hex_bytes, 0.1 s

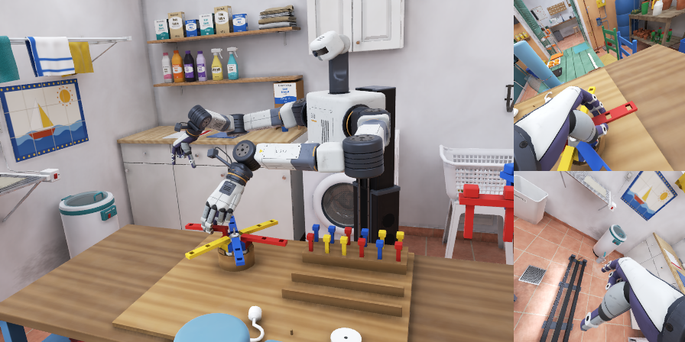R -334 419 1628, -2 100 -2, -80 0 59, 72, tips 16 -12 123, 15 105 123, 6 43 75, -10 40 66, -22 39 59. L -161 455 1053, -33 94 10, 37 3 93, 16, tips 14 -32 124, 23 -63 125, 6 -63 125, -10 -42 56, -22 -41 51. Base. Camera 570, -2 28 96, 100 8 0

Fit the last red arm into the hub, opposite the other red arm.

8008008008008008004178008008008008008008008008008008008008008008007F880580B800800800FC1800800800800800800800800800800800800800800800800800800
